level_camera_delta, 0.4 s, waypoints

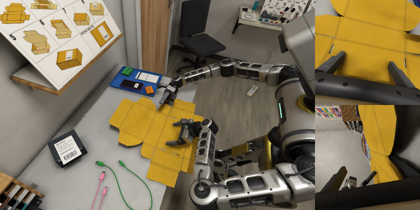R 47 703 595, -49 14 -86, -8 98 21, 110. L 110 752 463, -68 69 25, 34 0 94, 110. Base. Camera 770, 3 75 66, 100 -5 0

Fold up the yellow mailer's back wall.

R524491483529481539500 L501517497499500496500 B500500500
